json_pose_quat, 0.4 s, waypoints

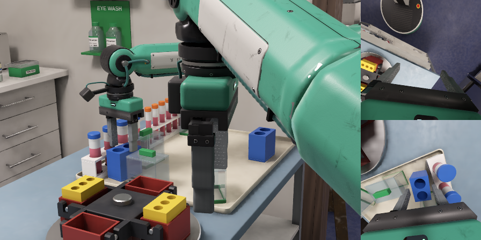R 686 -279 949, -1 0 -100, 88 -48 -1, 59. L 379 328 1133, 0 0 -100, 0 100 0, 110. Base. Camera 306 843 1354, 20 -94 -28, -98 -20 -2
{"right": {"position": [0.686, -0.279, 0.949], "rotation": [0.001, -0.859, -0.512, 0.006], "gripper": 0.059}, "left": {"position": [0.379, 0.328, 1.133], "rotation": [0.001, 0.000, -1.000, 0.000], "gripper": 0.110}, "base": [0.000, 0.000, 0.000]}

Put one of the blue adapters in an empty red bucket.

{"right": {"position": [0.686, -0.280, 0.938], "rotation": [0.001, -0.859, -0.512, 0.005]}}
